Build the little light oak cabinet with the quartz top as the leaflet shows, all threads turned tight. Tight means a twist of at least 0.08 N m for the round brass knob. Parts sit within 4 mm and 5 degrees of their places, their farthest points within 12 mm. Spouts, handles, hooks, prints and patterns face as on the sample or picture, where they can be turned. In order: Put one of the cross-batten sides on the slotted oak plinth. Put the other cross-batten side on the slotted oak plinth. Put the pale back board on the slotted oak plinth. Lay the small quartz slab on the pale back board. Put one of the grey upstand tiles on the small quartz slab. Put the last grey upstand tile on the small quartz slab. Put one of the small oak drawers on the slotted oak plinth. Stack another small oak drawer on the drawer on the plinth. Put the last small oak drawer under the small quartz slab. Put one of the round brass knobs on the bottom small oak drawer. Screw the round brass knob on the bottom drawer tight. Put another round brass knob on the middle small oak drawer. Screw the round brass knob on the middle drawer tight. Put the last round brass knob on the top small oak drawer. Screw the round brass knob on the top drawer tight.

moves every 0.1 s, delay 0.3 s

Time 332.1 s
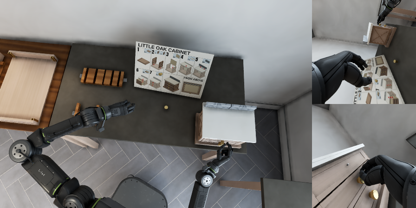C571 R594774291510499599596474490002t520545597i520559605m506559605r492534554l482533549e545801182 L472743334535571561407535512028t513481604i520441605m505440606r492466555l482467550e369725278

Rt484450505
Rt484464499
Rt501507501
Rt507521502
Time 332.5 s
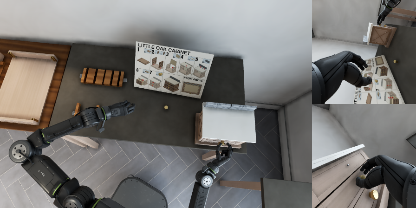C571 R593775291510500600596474490035t513512604i520560605m506560605r492534556l482533550e545801182 L472743333535571562407535512028t513481604i520441605m505440606r492466555l482467550e369725278

Rt508523502
hold
Rt502506500
hold
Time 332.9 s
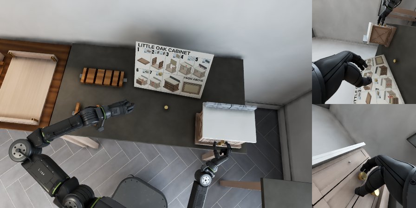C571 R592775292510500600596474490038t510509605i520560605m506560605r492534556l482533550e544802182 L472743334535571561407535512028t513481604i520441605m505440606r492466555l482467550e369725278

hold
hold
R501500498
hold
hold
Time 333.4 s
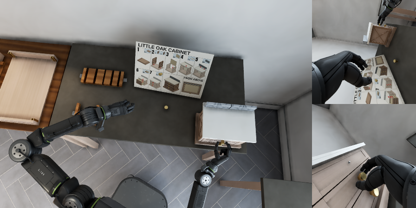C571 R592775292510500600596474490029t513518605i520560605m506560605r492534556l482533550e544801182 L472743334535571561407535512028t513481604i520441605m505440606r492466555l482467550e369725278

R501499499t500501500i500499500m500499500
R502499499500500498500
R502499498499500493500e493501504
R502499498499501486500e489502504
R501500498497501475500e501499499
R500500498496500465500e527491490
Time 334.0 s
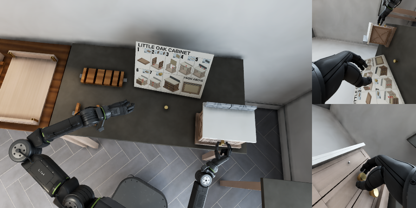C571 R593775292510500600596473490028t513519605i520559605m506559605r492534556l482533550e544801182 L472743334535571561407535512028t513481604i520441605m505440606r492466555l482467550e369725278

R499500498495500457500
R499500497496499455500
R499499497497499466500
R499499498499499481500
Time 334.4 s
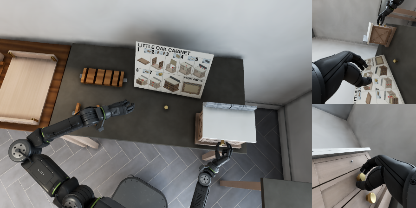C571 R593775292511500599583445491027t513519605i520559605m506559605r492534556l482533550e545801182 L471743334535571561407535512028t513481604i520441605m505440606r492466555l482467550e369725278

hold
hold
R500499499
Rt500503500i500498500m500497500
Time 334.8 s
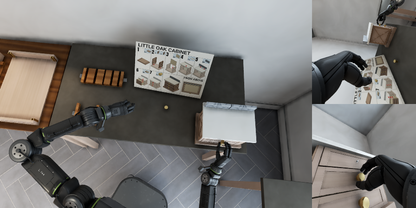C571 R593775291511500599557418494027t513519605i520559605m506559605r492534556l482533550e560794177 L472743334535571561407535512028t513481604i520441605m505440606r492466555l482467550e369725278

Rt500506500i500496500m500495500
R500500499i500496500m500495500
Rt500506500i500496500m500494500
Rt500500499i500496500
Rt500509497i499497499m499496498
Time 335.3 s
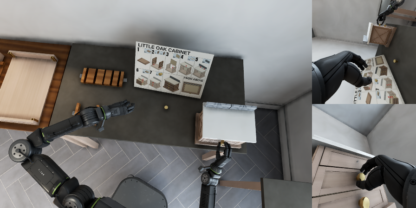C571 R593775291511500599557418494025t513520605i520558605m506558605r492534556l482533550e560794177 L472743334535571561407535512028t513481604i520441605m505440606r492466555l482467550e369725278

Rt503531486i498487495m499486493r500500498l501500498
Rt507546471i496479490m498478487
Rt509549462i496475486m499475483r500500497
Rt509547463i494476487m498474483l501500498
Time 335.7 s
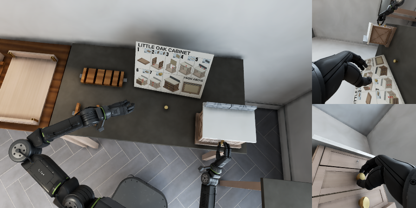C571 R593775291511500599557418494016t513524604i520553605m505552605r492534556l482533550e560794177 L472743334535571561407535512028t513481604i520441605m505440606r492466555l482467550e369725278

Rt508544468i491482491m498474485r500500498
R500499498500500501500t508539475i494483492m500477487r500500498l500500498
R500499499500500502500t506533482i496485494m500480490r500500498l500500498
R500499499500500503500t505526488i494489496m500484492r500500498
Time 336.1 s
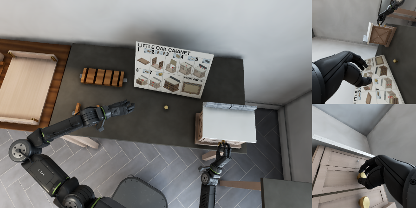C571 R593775291511499599557418494010t512529603i522549604m504553605r492534553l483533548e560794177 L472743334535571561407535512028t513481604i520441605m505440606r492466555l482467550e369725278

R500499499500499505500t503518494i493496499m501488495r500500498l500500498
R500500500501499509500t502510497i496498499m501491496r500500498
R500501501501500513500t501506499i498499500m502494498r500500498l500501498
R499501501502500518500t501506499i499500500m501495498r500501498
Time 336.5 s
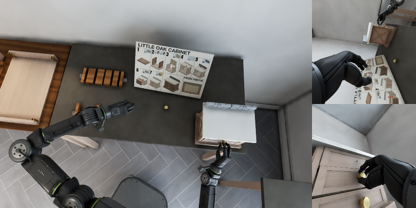C571 R593775291511500599559419493010t513528604i522549604m503553606r492533551l482533545e560794177 L472743334535571561407535512028t513481604i520441605m505440606r492466555l482467550e369725278

R499500501502500521500t501508498i499498499m500494497r500501499l500501500e470514509
R499500501502500523500t501513496i499494498m500491496r500502500l500501500
R499500500502500523500t502520493i498490497m499488495
R499499500503500523500t503529487i498486495m499484493r499501500e467511513
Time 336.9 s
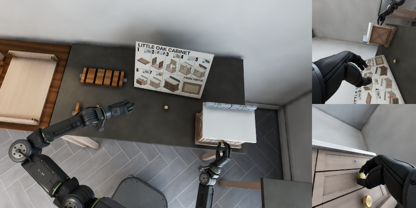C571 R593775292510500599569428493015t513526605i520552605m505553606r492534548l482534543e555797178 L472743334535571561407535512028t513481604i520441605m505440606r492466555l482467550e369725278

R499499500503500523500t504533483i497483493m499481491r499501499
R499499500503500522500t504532484
R499500500502500521500t504531485i497485494m500482491
R499500500501500515500t504529486
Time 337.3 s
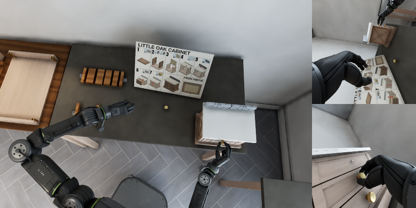C571 R593775292510500599587452491013t513527604i520552605m505553605r492535548l482535543e542802182 L472743334535571561407535512028t513481604i520441605m505440606r492466555l482467550e369725278

Rt503526488i498486495m504486493
Rt503523491i498488496m505488494
Rt502520492i498489496m505489495
Rt501517494i497490497m503491496
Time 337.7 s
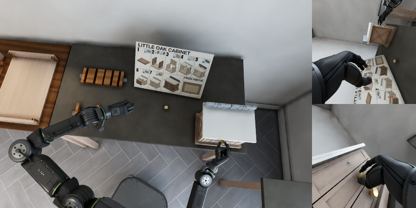C571 R593775292510500599596473490010t512528604i520552605m500549604r491536548l482535543e543802183 L472743334535571561407535512028t513481604i520441605m505440606r492466555l482467550e369725278

Rt499513495i497492497m501493497l500501499
Rt498511497i497494498m501495498
R500499500t499506498i499496499m501497499
R501498500500500499500t500501500i501499500m500499500l500499501
R501498500500500495500t501500500i501500500m499500500l500499501
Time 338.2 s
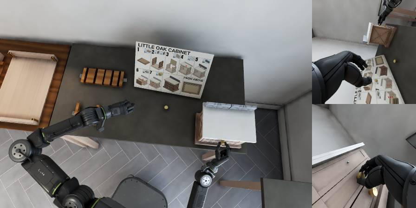C571 R593775292510500599596474490012t514527605i521553605m505551605r491536548l482535543e543802182 L472743334535571561407535512028t513481604i520441605m505440606r492466555l482467550e369725278

R501498500499500490500t500499500i500501500m500501500
R501499499499500482500i500503500m500502500e493502503
R501500498497500471500t500499500i500503500m500503500e510497496
R500500498496500462500t500495500i500506500m500507500r500500501l501500501e535488487
R500500498495500456500t499495499i499504500m501505500r500500503l500500503
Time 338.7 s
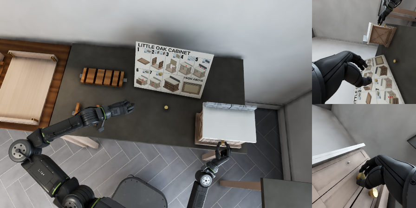C571 R593775292510500599595470490016t514524605i521554605m504552605r491536547l481535543e543802183 L472743334535571561407535512028t513481604i520441605m505440606r492466555l482467550e369725278

R500499497496499458500i499502500r500499503l501499503
R499499497498499471500t499499500r500498506l501499505
Rt499501500
Rl500499503
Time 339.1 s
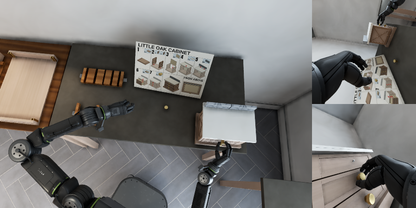C571 R593775292511500599576435492026t514520605i521559605m505558605r491536549l482534544e551799180 L471743334535571561407535512028t513481604i520441605m505440606r492466555l482467550e369725278

Rr500500502l500500501
R500499499l500500501
Rt500504500i500496500m500496500
Rt500505500i500495500m500495500
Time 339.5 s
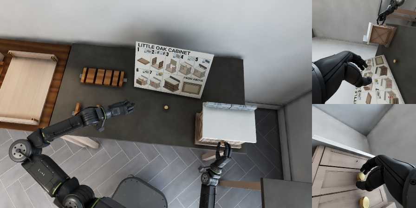C571 R593775291510499599557418494027t513519604i520559605m505559605r491534554l482533549e560794177 L472743334535571561407535512028t513481604i520441605m505440606r492466555l482467550e369725278

Ri500494500m500495500
R500499499t500504500i500495500m500495500
Rt500501500i500499500m500499500
Rt502520493i498491497m499491496r500500499l501500499
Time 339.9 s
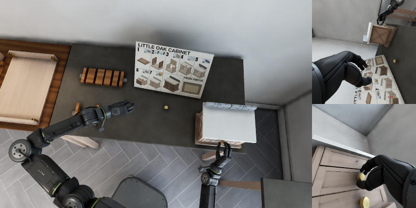C571 R593775291510499599557418494021t513522604i520556605m505556605r491534555l482533550e560794177 L472743334535571561407535512028t513481604i520441605m505440606r492466555l482467550e369725278

Rt505539478i497481491m499481489r500500497l500500498
Rt508547465i496474486m498476484l501500498
Ri496474486m500476485l501500498
Rt508545466i495474486m502476485r500500498l501500498
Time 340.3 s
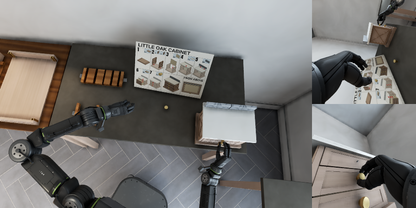C571 R593775291510500599557418494014t513525604i520552605m505552605r491534555l482533550e560794177 L472743334535571561407535512028t513481604i520441605m505440606r492466555l482467550e369725278

Rt507543469m500476485r500500498
R500499499500500501500t506539475i495477489m500479488r500500498l500500498
R500499499500500502500t504534481i496481491m501482490r500500498l500500498
R500499499500500504500t502527487i496484494m500486493r500500498
R500499499500500506500t501520492i496489496m501489495r500501498l500500498
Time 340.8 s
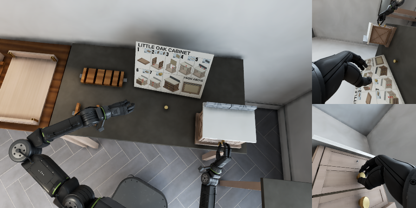C571 R593775291510499599557418494010t513528603i521551605m504551605r491534552l483533547e560794177 L472743334535571561407535512028t513481604i520441605m505440606r492466555l482467550e369725278

R500500500501500510500t501513496i497492498m503492497r500501498
R499501501502500514500t501511497i499493498m502494498r500501498l500501499
R499500501502500519500m501494498l500501499
R499500501502500522500t502514496r500501499e468514511
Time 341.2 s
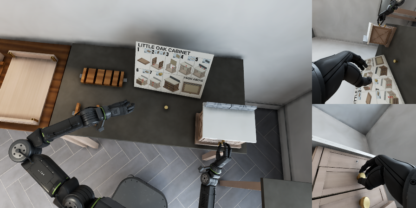C571 R593775291510500599560420494011t512528603i520551605m502551604r492534550l482533545e559795177 L472743334535571561407535512028t513481604i520441605m505440606r492466555l482467550e369725278

R499500501502500523500t503518493i498491496m500491496l500501499
R499500501503500523500t505525490i497488495m500487494r500501499
R499499500503500523500t507527488i497487494m499485493e472509512
R499500500503500523500t509532484i496485493m499482491
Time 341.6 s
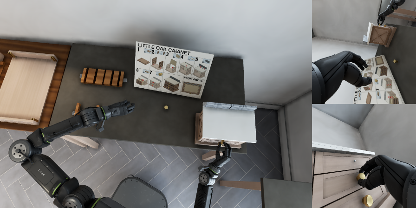C571 R593775291510500599575434492013t510526604i521551605m505552605r492535548l482534543e551799179 L472743334535571561407535512028t513481604i520441605m505440606r492466555l482467550e369725278

R499500500502500523500
R499501500502499520500t511531484
R500502501501499513500t512531485
R500502501t512529486i499485494
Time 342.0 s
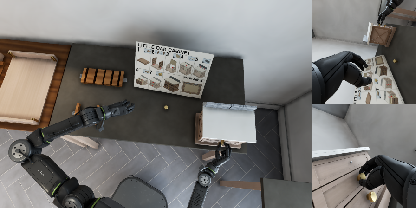C571 R593775292511499599590457490011t508527603i520550604m504553605r492536547l481535542e541802183 L472743334535571561407535512028t513481604i520441605m505440606r492466555l482467550e369725278

hold
Rt511527488i499486495m502484492
Rt511525489i498487495m502485493
Rt507517494i498491497m500490496
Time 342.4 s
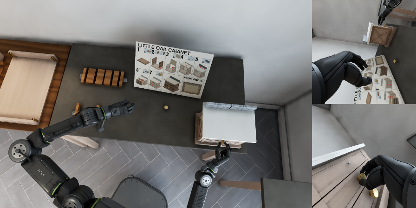C571 R593775292510499599596473490012t508527603i518551604m503553605r492536547l481535542e543802183 L472743334535571561407535512028t513481604i520441605m505440606r492466555l482467550e369725278

R500499501t500505499i499497499m497497499
R500499500t498500500i499500500m497500500
Rt499499500i500501500m499501500
Rt500499500i500502500m499502500
